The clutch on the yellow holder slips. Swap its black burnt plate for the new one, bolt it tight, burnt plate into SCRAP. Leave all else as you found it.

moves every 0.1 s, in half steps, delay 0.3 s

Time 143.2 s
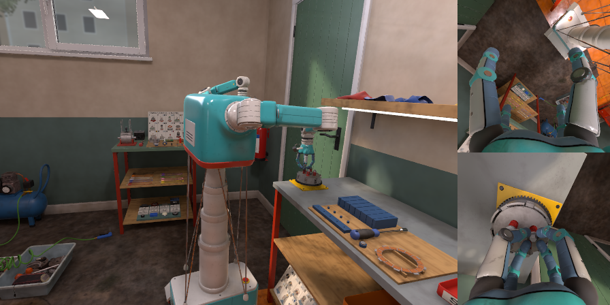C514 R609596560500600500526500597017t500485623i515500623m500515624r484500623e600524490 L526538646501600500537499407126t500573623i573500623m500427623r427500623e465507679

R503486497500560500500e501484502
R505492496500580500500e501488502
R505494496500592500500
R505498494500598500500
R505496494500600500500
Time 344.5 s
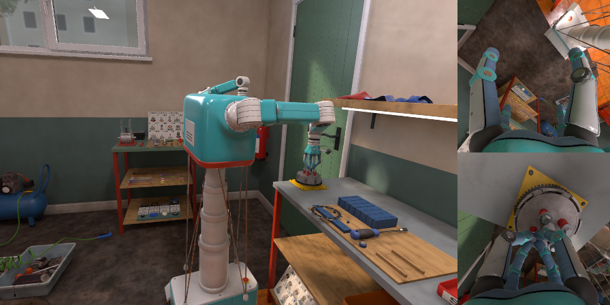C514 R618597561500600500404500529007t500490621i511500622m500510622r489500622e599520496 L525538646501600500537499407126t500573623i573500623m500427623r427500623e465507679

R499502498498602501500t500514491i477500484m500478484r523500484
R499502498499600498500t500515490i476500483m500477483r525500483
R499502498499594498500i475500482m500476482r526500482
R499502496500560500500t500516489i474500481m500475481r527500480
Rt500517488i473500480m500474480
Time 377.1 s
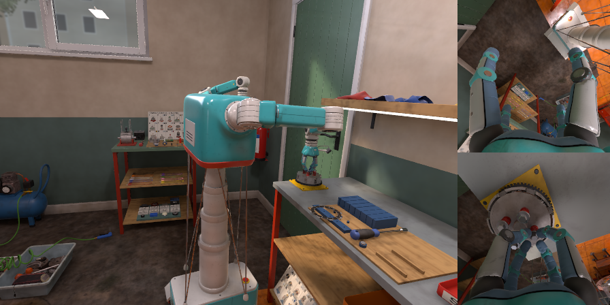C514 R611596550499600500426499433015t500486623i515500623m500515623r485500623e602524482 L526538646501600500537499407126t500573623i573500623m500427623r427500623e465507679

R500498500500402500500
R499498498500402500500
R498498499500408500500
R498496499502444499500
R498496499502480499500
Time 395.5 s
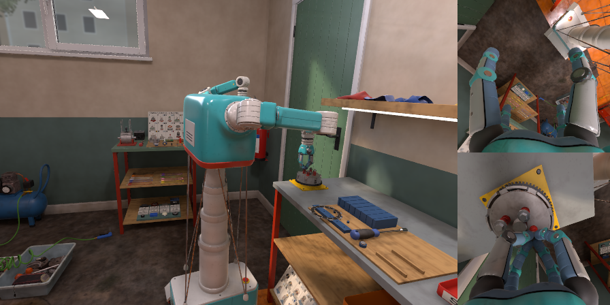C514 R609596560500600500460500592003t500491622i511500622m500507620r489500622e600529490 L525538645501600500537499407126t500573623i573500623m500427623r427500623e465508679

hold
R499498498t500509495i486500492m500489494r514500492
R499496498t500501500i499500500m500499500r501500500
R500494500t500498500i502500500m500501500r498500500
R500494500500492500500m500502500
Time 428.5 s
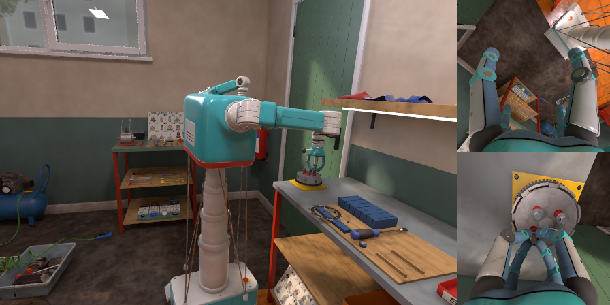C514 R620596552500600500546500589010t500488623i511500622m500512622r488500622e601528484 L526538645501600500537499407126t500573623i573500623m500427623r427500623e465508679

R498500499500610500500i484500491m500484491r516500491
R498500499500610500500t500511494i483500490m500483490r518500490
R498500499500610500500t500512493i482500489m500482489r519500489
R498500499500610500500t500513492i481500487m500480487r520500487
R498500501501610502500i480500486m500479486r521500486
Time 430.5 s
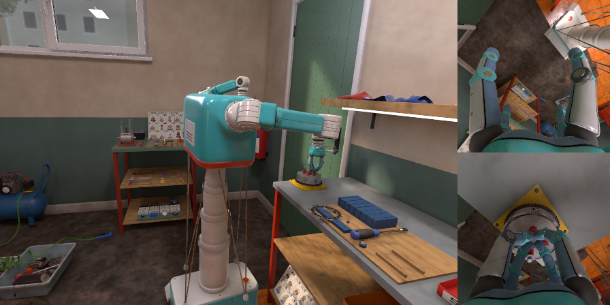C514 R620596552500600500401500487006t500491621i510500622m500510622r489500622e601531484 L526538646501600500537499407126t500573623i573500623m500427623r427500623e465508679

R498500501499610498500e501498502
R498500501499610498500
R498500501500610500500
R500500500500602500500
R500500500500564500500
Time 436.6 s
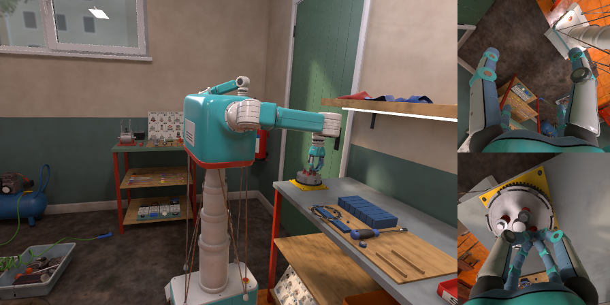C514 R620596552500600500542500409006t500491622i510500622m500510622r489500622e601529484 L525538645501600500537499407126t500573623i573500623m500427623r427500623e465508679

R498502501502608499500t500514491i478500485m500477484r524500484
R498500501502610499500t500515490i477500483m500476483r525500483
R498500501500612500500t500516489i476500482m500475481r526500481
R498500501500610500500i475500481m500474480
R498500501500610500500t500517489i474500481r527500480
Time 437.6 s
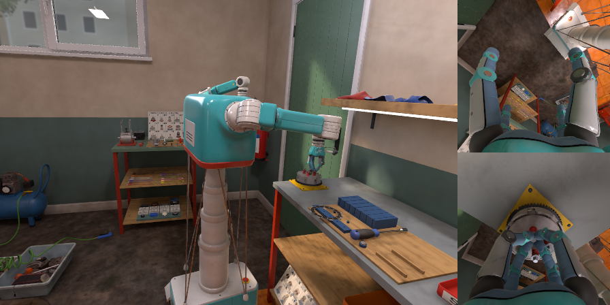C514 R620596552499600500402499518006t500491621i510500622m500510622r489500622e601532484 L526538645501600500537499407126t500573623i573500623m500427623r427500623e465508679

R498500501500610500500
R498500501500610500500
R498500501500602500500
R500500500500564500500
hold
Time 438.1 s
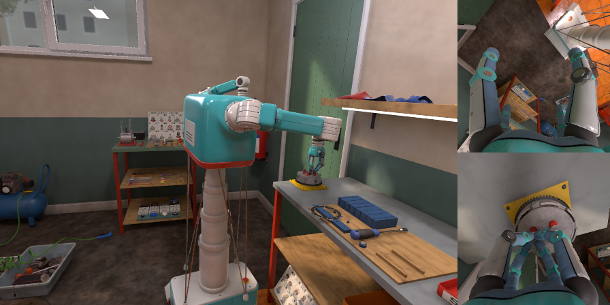C514 R620597552500600500456500590006t500491621i510500622m500510622r489500622e601533483 L526538645501600500537499407126t500573623i573500623m500427623r427500623e465508679

R498500499498504501500t500517488i474500480m500473479r527500479
hold
hold
R498498499t500517489m500474480r527500480
R498496499t500512493i480500487m500480486r521500486
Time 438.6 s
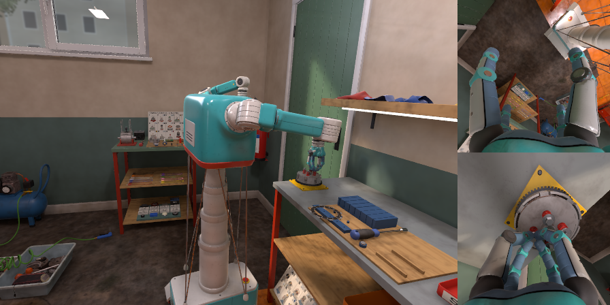C514 R620597552500600500493500600006t500491621i510500622m500510622r489500622e601534483 L526538646501600500537499407126t500573623i573500623m500427623r427500623e465508679

R500494500t500502498i493500496m500493495r508500495
R500492500500492500500t500495501i503500500m500503500r498500500
R500492500500454500500t500494502i505500501m500505501r496500501
R498492499499414498500t500495502i506500501r495500501
R498496499499396498500i504500501r497500501
R500498500500392500500t500499500i501500500
R500498500500392500500t500501500
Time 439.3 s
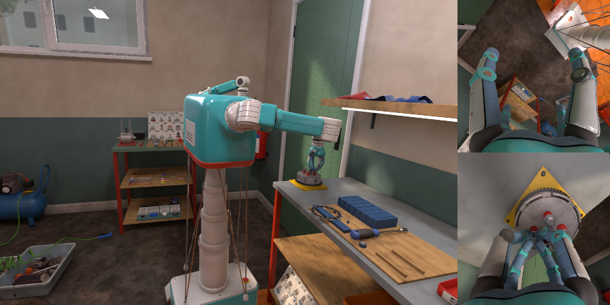C514 R620596552500600500460500592015t500485623i514500623m500514623r486500623e601533483 L526538646501600500537499407126t500573623i573500623m500427623r427500623e465508679

R498498499500392500500i499500500
R498496499500390500500
R498496499500392500500
R500498500500392500500
R500498500500392500500
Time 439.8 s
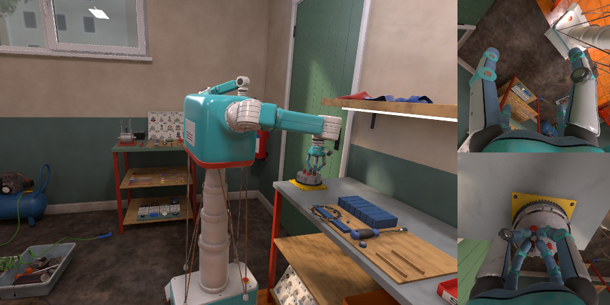C514 R620596552500600500403500522016t500485623i515500623m500515623r485500623e601531484 L526538646501600500537499407126t500573623i573500623m500427623r427500623e465508679

R498496501500392500500
R498496499500392500500
R499498498502392499500
R499498498502390499500
R498498499500390500500
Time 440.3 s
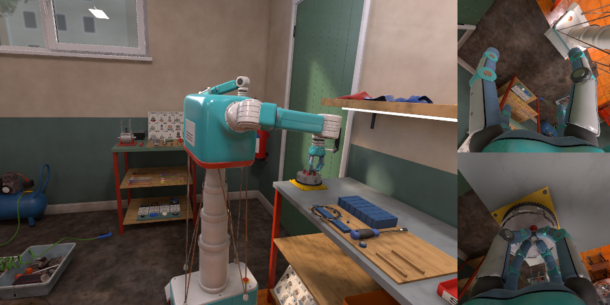C514 R620596552500600500431500428016t500486623i515500623m500515623r485500623e601530484 L526538646501600500537499407126t500573623i573500623m500427623r427500623e465508679

R498496501499392498500
R498496501500392500500
R499498498500392500500
R499498498500392500500
R500498500500392500500
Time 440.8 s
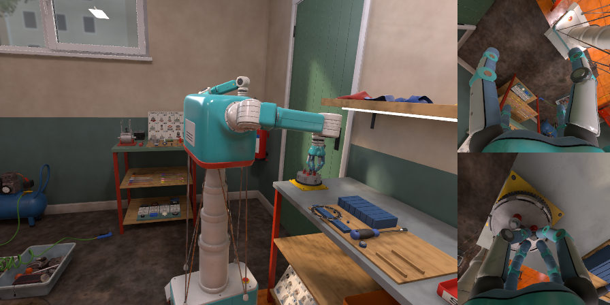C514 R620596552500600500528500404016t500486623i515500623m500515623r485500623e601529484 L526538646501600500537499407126t500573623i573500623m500427623r427500623e465508679

R498498501500392500500
R498496501500392500500
R499496498500392500500
R499496498500392500500
R498496501500390500500
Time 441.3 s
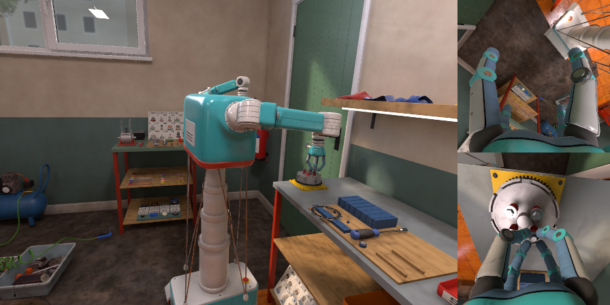C514 R620596552500600500597500474016t500486623i515500623m500515623r485500623e601529484 L526538646501600500537499407126t500573623i573500623m500427623r427500623e465508679

R498498501500390500500
R498498499500392500500
R499498498500400500500
R500496500500438500500
R498498501500478500500
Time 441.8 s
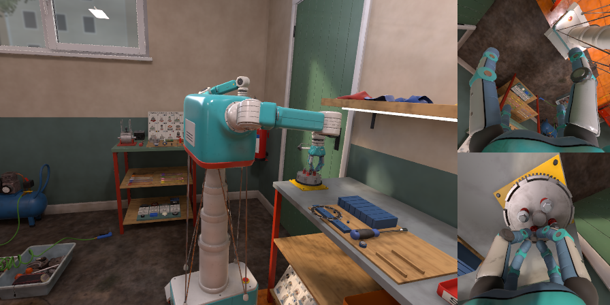C514 R620596552500600500571500570016t500486623i515500623m500515623r485500623e601528484 L526538646501600500537499407126t500573623i573500623m500427623r427500623e465508679

hold
hold
R499502498t500504500i496500500m500496500r504500500
R499506498500508500500t500505498i494500498m500493497r507500497
R498504501500546500500t500516491i479500488m500478487r522500487
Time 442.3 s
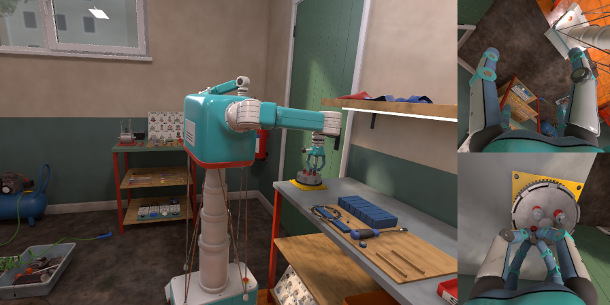C514 R620596552500600500540500592016t500486623i515500623m500515623r485500623e601528484 L526538646501600500537499407126t500573623i573500623m500427623r427500623e465508679

R498500501500586500500t500504498i496500498m500496498r504500498
R498500499500606500500t500505498i493500497m500493497r507500497
R498500499500610500500t500505498i492500496m500492496r508500496
R498500499500610500500t500507497i491500495m500490495r510500495
R498500499500610500500t500507496i490500494m500489494r511500494
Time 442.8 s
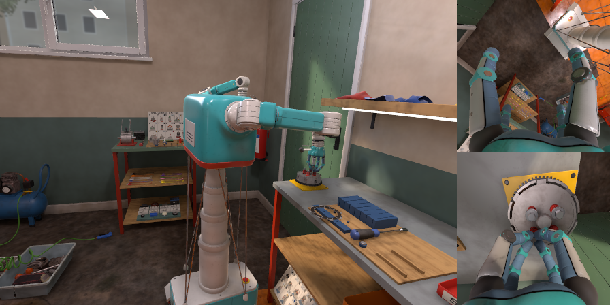C514 R620597552500600500575500566008t500490622i511500622m500511622r489500622e601529484 L526538645501600500537499407126t500573623i573500623m500427623r427500623e465508679

R498500499500610500500t500508495i488500493m500488493r512500493
R498500499500610500500t500509495i487500493m500486493r514500493
R498500499500610500500t500510495i486500492m500485492r515500492
R498500499500610500500t500511494i485500491m500484491r516500491
R498500501501610502500i483500489m500483489r517500489
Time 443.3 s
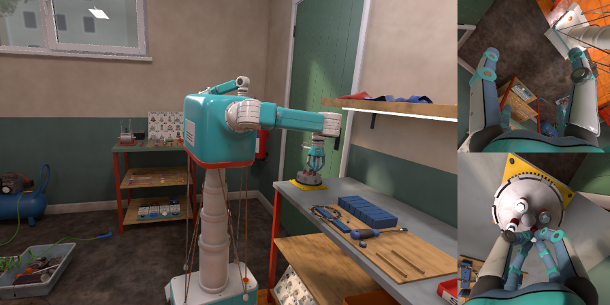C514 R620597552500600500591500459007t500490622i511500622m500511622r489500622e601529484 L526538646501600500537499407126t500573623i573500623m500427623r427500623e465508679

R498500501501610502500t500512493i482500489m500482489r518500489
R498500499500610500500t500513492i481500487m500481487r519500487
R498500499500610500500i480500487m500479487r520500487
R498500499500610500500t500514491i479500486m500478486r521500486
R498500501500608500500
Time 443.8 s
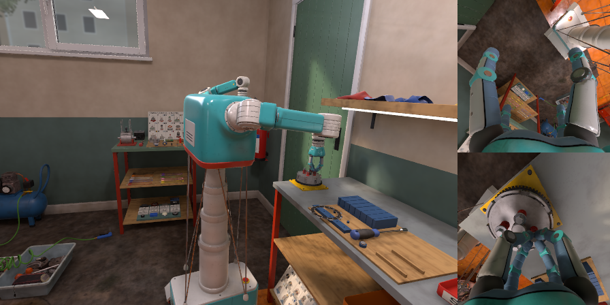C514 R620597552500600500522500402007t500491622i511500622m500511622r489500622e601530484 L526538645501600500537499407126t500573623i573500623m500427623r427500623e465508679

R498500501500610500500
R498500501502610499500
R498500501502608499500
R498500501500610500500
R498500501500610500500
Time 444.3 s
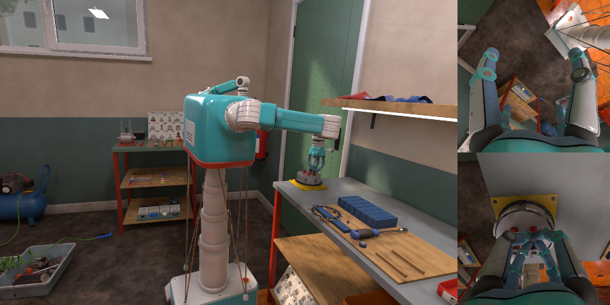C514 R620597552500600500427500432006t500491622i511500622m500511622r489500622e601531484 L525538645501600500537499407126t500573623i573500623m500427623r427500623e465508679

R498500501500610500500
R498500499500610500500
R498500501500610500500
R498500501500610500500m500479486
R498500501500608500500
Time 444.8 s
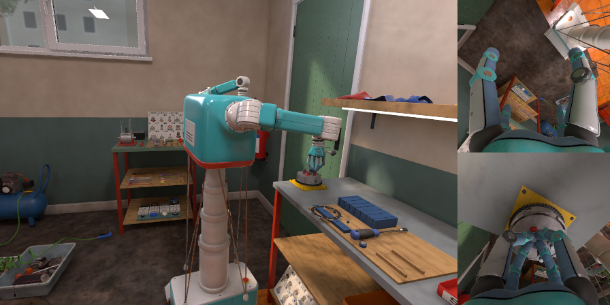C514 R620597552500600500404500528006t500491622i511500622m500511622r490500622e601533484 L526538645501600500537499407126t500573623i573500623m500427623r427500623e465508679

R498500501499608498500
R498500501499602498500
R498500501500564500500
R498500501500524500500
hold
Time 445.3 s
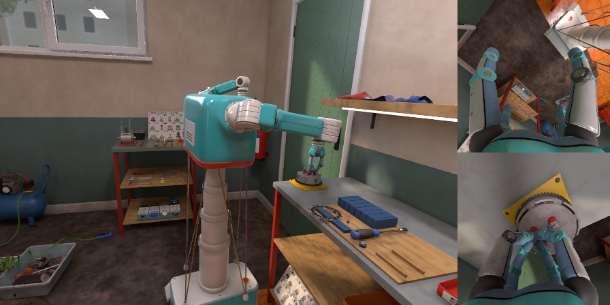C514 R620597552500600500474500597006t500491622i511500622m500511622r490500622e600534483 L526538645501600500537499407126t500573623i573500623m500427623r427500623e465508679

hold
R498498501t500513492i480500487
R498496501t500509495i485500491m500485491r515500491
R498494501t500501499i495500497m500495497r505500497
R498492501500492500500t500495501i503500501m500503501r497500501
R498492501500458500500t500494501i504500501m500504501r495500501
R498494499500422500500t500495501i505500501m500505501r495500501
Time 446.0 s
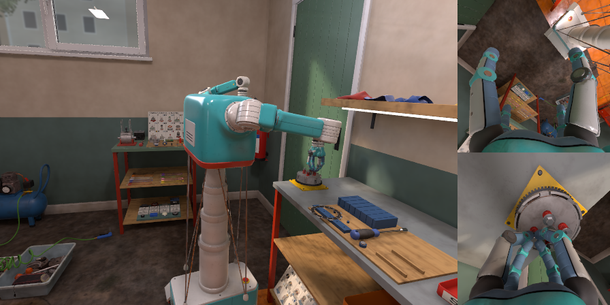C514 R620597552500600500493500600007t500490622i511500622m500511622r489500622e600535483 L526538646501600500537499407126t500573623i573500623m500427623r427500623e465508679

R498498499500404500500t500498501i503500501m500503501
R500498500500402500500i501500500m500501500r499500500
R500496500500402500500t500501500
R498496499500402500500
R498498499500400500500
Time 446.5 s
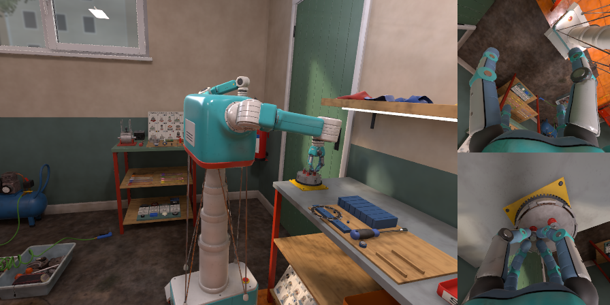C514 R620596552500600500431500572017t500485624i515500623m500515623r485500623e601533483 L526538645501600500537499407126t500573623i573500623m500427623r427500623e465508679

R499498498500400500500
R500496500500400500500
R500496500500402500500
R498498499502402499500
R498498499502402499500
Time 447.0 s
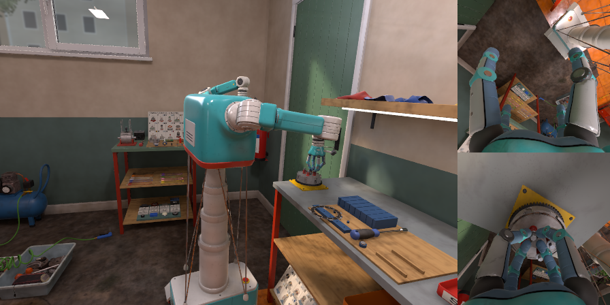C514 R620596552499600500401499486016t500485623i515500623m500515623r485500623e601532484 L526538646501600500537499407126t500573623i573500623m500427623r427500623e465508679

R498498499500402500500
R500496500500402500500
R500496500500400500500
R499498498499400498500
R498498499502402499500
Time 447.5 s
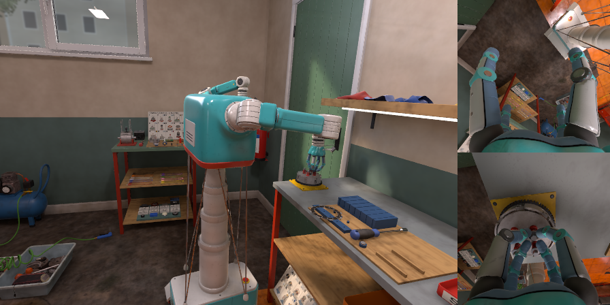C514 R620596552499600500452500412016t500485623i515500623m500515623r485500623e601531484 L526538646501600500537499407126t500573623i573500623m500427623r427500623e465508679

R498496501500408500500
R500496500500444500500
R500498500500480500500
hold
R498498499
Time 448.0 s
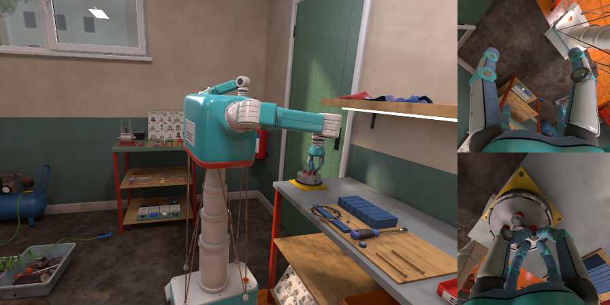C514 R620596552500600500531500405016t500485623i515500623m500515623r485500623e601530484 L526538646501600500537499407126t500573623i573500623m500427623r427500623e465508679

Rt500504500i496500500m500496500r504500500
R498502499t500505497i494500497m500493497r507500497
R498506499500508500500t500515491i479500487m500479487r521500487
R498504501500542500500t500504498i494500497m500494497r506500497
R498502501500580500500t500512494i482500489m500482489r518500489
R498502501500596500500t500522485i469500475m500469475r531500475
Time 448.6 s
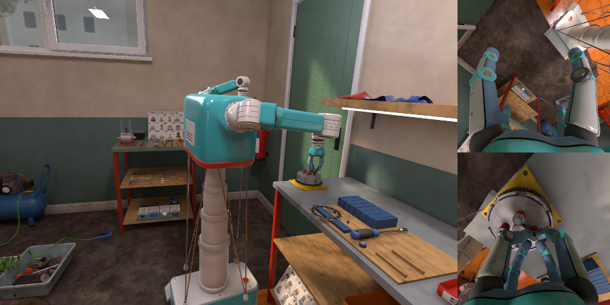C514 R620597552500600500532500405008t500489622i512500622m500511622r489500622e601530484 L526538646501600500537499407126t500573623i573500623m500427623r427500623e465508679

R498502501500600500500t500527477i462500464m500462463r537500464
R498502501500600500500t500526479i463500466m500463465r536500466
R498500501500600500500t500525480i464500468m500464467r535500468
R498500501502600499500t500524481i465500469m500465469r534500470
R498502501502600499500t500523482i466500471m500466470r534500471
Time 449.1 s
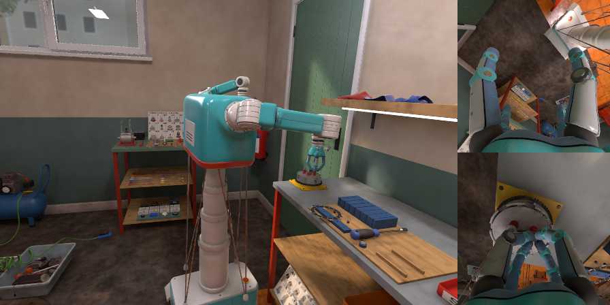C514 R620597552500600500457499410006t500491621i511500622m500511622r489500622e601531484 L525538645501600500537499407126t500573623i573500623m500427623r427500623e465508679

R498502501500600500500t500523483m500467471r533500472
R498502501500602500500t500522483i467500472m500467472
R498502501500600500500t500522484i468500473m500468473r532500473
R498502499500600500500i468500474r531500474
R498500499499600498500t500521484m500468474
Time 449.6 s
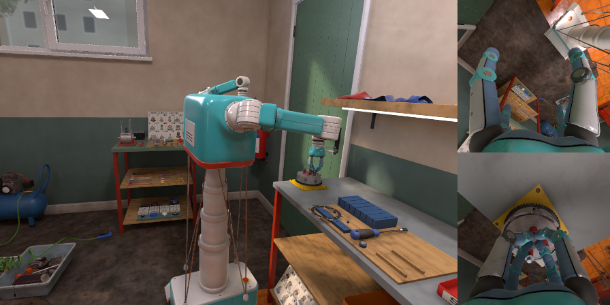C514 R620597552500600500402500482006t500491621i511500622m500511622r489500622e601532484 L525538645501600500537499407126t500573623i573500623m500427623r427500623e465508679

R498500499499600498500
R498502501500600500500
R498502501500600500500
R498500499500600500500
R498500499500594500500
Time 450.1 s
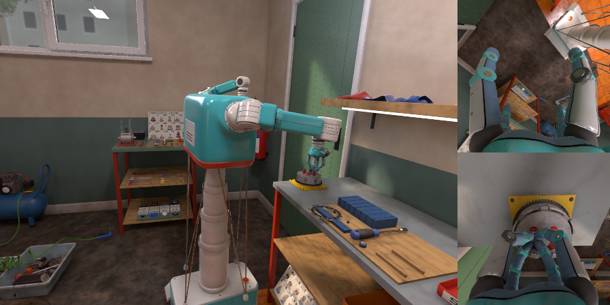C514 R620597552500600500428500569006t500491621i511500622m500511622r489500622e601534483 L526538646501600500537499407126t500573623i573500623m500427623r427500623e465508679

R498500501498560501500
hold
Rt500521485i469500475m500469474r531500475
R498500499500502500500
hold
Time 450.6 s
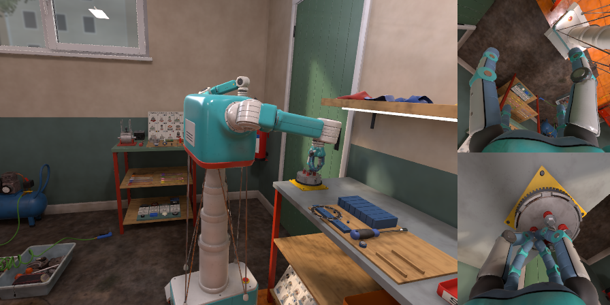C514 R620597552500600500492500600006t500491621i511500622m500511622r489500622e600535484 L525538645501600500537499407126t500573623i573500623m500427623r427500623e465508679

hold
Rt500520485i470500476m500469475r530500476
R498498501t500515490i476500483m500476483r524500483
R498496501t500504498i491500495m500491495r509500495
Rt500495501i502500500m500502500r497500500
Rt500494502i504500501m500504501r496500501
Rt500494501m500505501r495500501
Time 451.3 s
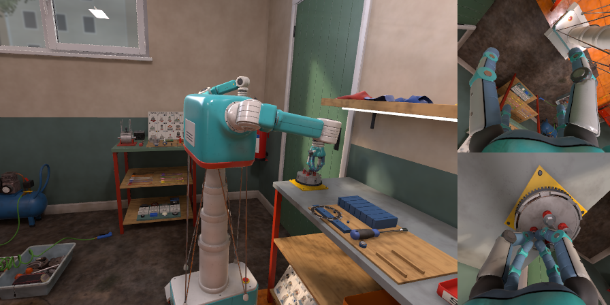C514 R620597552500600500493500600006t500491622i511500622m500511622r489500622e600535483 L526538645501600500537499407126t500573623i573500623m500427623r427500623e465508679

Rt500497501
R498496499m500502501r499500501
Rt500501500
R499494498t500496500i505500500m500504500r496500500
R499486496500498500500t500487500i513500500m500513500r487500500
R500476492500494500500t500479500i521500500m500521500r479500500
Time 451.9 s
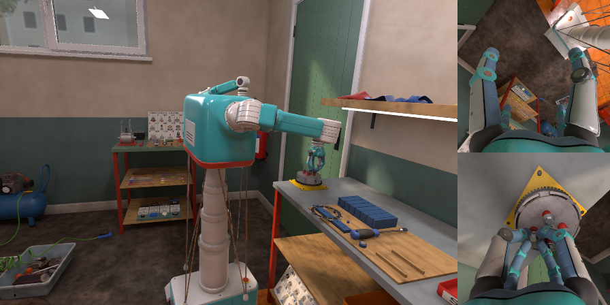C514 R620597552500600500493500600017t500484623i515500623m500515623r485500623e600535484 L526538646501600500537499407126t500573623i573500623m500427623r427500623e465508679

R499474475500482500500t500475500i526500500m500526500r474500500
R498478457500466500500t500474500i528500500m500528500r472500500
R497486432500448500500t500473500i529500500m500529500r471500500e506480434
R498492415500436500500t500473499i529500499m500529499r471500499
R500496404500428500500t500481500i523500499m500523499r477500499
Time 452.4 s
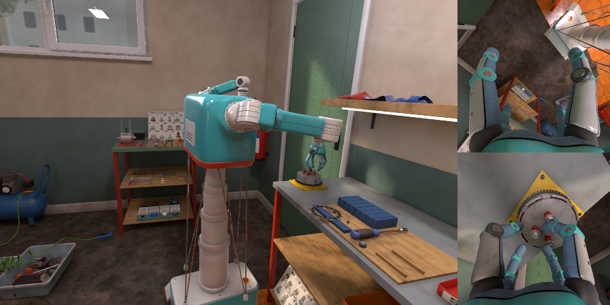C514 R620592547500600500479500598071t500457624i541500623m500541624r459500624e601532478 L526538646501600500537499407126t500573623i573500623m500427623r427500623e465508679

R498496401500424500500
R498496401500422500500t500494500
R498498401500422500500t500497499
R498498399500424500500
R498498399500424500500
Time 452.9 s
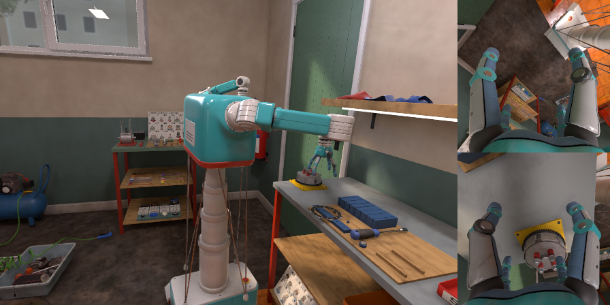C514 R620591524500600500427500568126t500429624i572500623m500573623r428500623e599527453 L526538645501600500537499407126t500573623i573500623m500427623r427500623e465508679

R498498401498422501500
R498498401498422501500
R500500400500422500500
R500502400500422500500
R498502401500422500500
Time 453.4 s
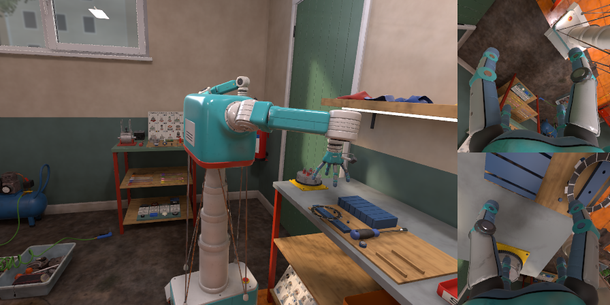C514 R619591496500600500400500501126t500427623i573500623m500573623r427500623e589522430 L526538645501600500537499407126t500573623i573500623m500427623r427500623e465508679

R498502401500422500500
R498502401500422500500
R498504399500422500500
R498504399500422500500
R500502400500422500500
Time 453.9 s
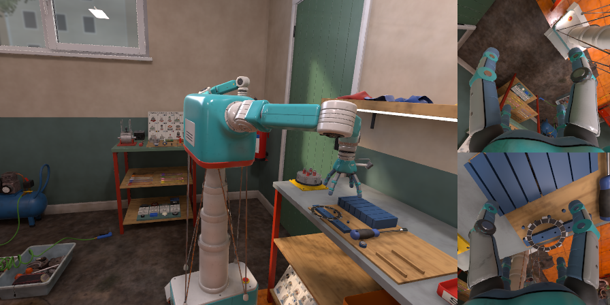C514 R619592468500600500426500433126t500427623i573500623m500573623r427500623e575515414 L526538646501600500537499407126t500573623i573500623m500427623r427500623e465508679

R499502402498422501500
R498504407500426500500
R498504415500434500500
R499502432500446500500
R499498461500468500500
